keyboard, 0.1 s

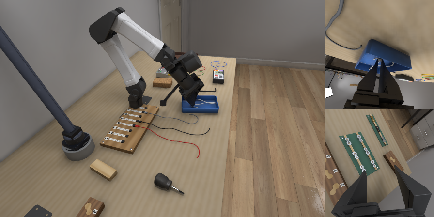R -188 401 -8, 67 73 17, 68 -49 -55, 75. L 104 489 675, 57 81 12, -23 2 97, 9. Camera 512, -3 60 80, 100 6 0

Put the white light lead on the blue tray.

L> z15
